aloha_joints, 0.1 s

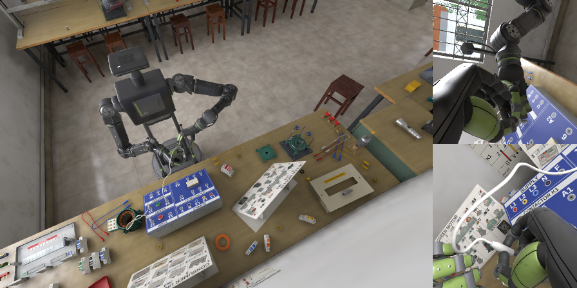R joints 17 11 -41 123 3 -49 109, 457 81 1015, 27 96 -12, 95 -28 -13, 0, tips 18 36 106, 19 56 107, 7 45 63, -10 43 56, -22 41 51. L joints 63 61 -54 121 117 -53 -80, 406 101 1051, 47 -44 -76, 46 86 -22, 25, tips 15 -27 124, 21 -67 125, 4 -67 125, -12 -67 121, -28 -69 109. Torso joints 413. Base. Camera 1011 58 2018, -48 18 -86, 42 91 -4
[1.102, 1.071, -0.947, 2.104, 2.047, -0.928, -1.388, 0.26, 0.015, -0.027, 0.124, 0.021, -0.067, 0.125, 0.004, -0.067, 0.125, -0.012, -0.067, 0.121, -0.028, -0.069, 0.109, 0.300, 0.200, -0.708, 2.150, 0.056, -0.852, 1.904, 0.00, 0.018, 0.036, 0.106, 0.019, 0.056, 0.107, 0.007, 0.045, 0.063, -0.010, 0.043, 0.056, -0.022, 0.041, 0.051, 0.413, 0.000, 0.000, 0.000]

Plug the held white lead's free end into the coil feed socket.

[1.108, 1.051, -0.964, 2.102, 1.998, -0.912, -1.375, 0.26, 0.015, -0.027, 0.124, 0.021, -0.068, 0.125, 0.004, -0.067, 0.125, -0.012, -0.067, 0.122, -0.028, -0.069, 0.109, 0.301, 0.201, -0.708, 2.149, 0.057, -0.852, 1.904, 0.00, 0.019, 0.046, 0.101, 0.021, 0.047, 0.101, 0.007, 0.044, 0.063, -0.010, 0.043, 0.056, -0.021, 0.041, 0.051, 0.414, 0.000, 0.000, 0.000]
